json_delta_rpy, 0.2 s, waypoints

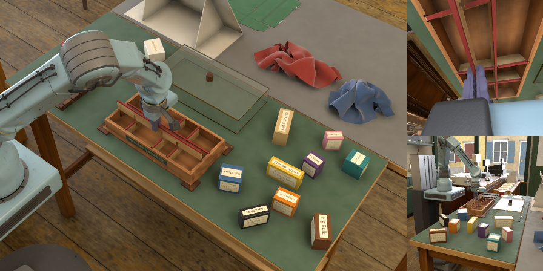R 460 -217 78, 0 0 -100, 100 -1 0, 3. Base. Camera -273 -897 1219, 53 37 -76, 60 -80 3

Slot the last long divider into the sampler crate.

{"arm": {"position": {"x": -0.2, "y": -1.0, "z": -2.0}, "grip": 0.00}}
